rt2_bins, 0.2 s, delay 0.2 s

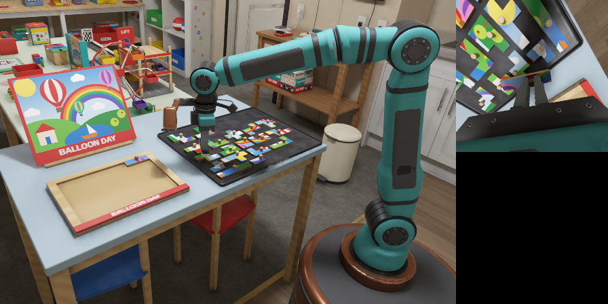R 322 592 862, 0 -1 -100, -99 12 0, 11. Camera -649 838 1422, 82 -28 -50, -29 -96 6

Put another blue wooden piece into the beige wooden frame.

0 124 166 127 128 128 159 255
